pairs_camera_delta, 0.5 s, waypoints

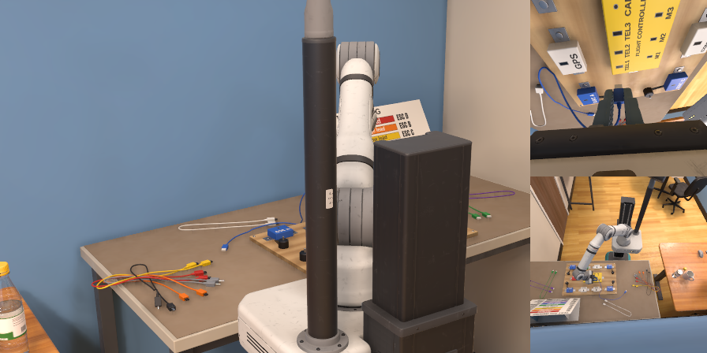R 186 55 1964, -35 93 -10, 53 11 -84, 14. Base. Camera 1576, -3 -96 -29

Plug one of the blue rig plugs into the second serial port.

position x=+24 y=+42 z=+13 rotation rx=+4.9 ry=-0.7 rz=+5.5 grip=-14
